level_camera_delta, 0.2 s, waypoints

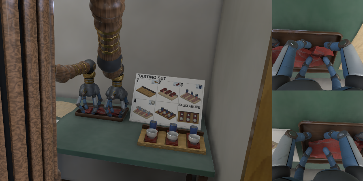R -86 591 1488, 1 100 7, -61 -4 79, 66, tips 0 -42 179, 42 0 179, 0 43 179, -42 0 179. L -254 591 1517, 2 100 7, -79 6 -61, 66, tips 0 43 179, 43 0 179, 0 -43 179, -43 0 179. Base. Camera 617, 2 28 96, 100 -6 0

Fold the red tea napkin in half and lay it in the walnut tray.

R500503499500500500504t500496501i503500502m500500500r500500500 L500500500500500500502t500501500i500500500m500500500r500500500
